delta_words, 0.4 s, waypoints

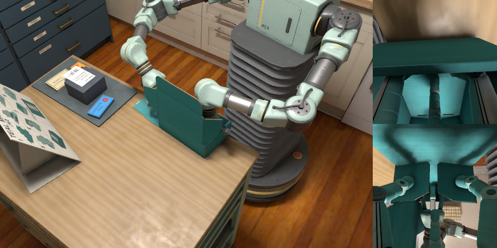R -70 968 902, 57 65 -50, 82 -38 44, 80, tips 0 -48 147, 42 24 147, -41 24 147. L 60 1013 776, -1 100 0, -25 0 -97, 22, tips 0 20 146, 16 -10 146, -16 -10 146. Base. Camera 1031, -1 77 64, 100 1 0

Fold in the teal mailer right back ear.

R right 42 near 36 tipaway 0 close 1t500501500i500501500m500500500 L right 3 down 10 away 1 tipright 1 open 13t500505502i507490504m498497502 B500500500
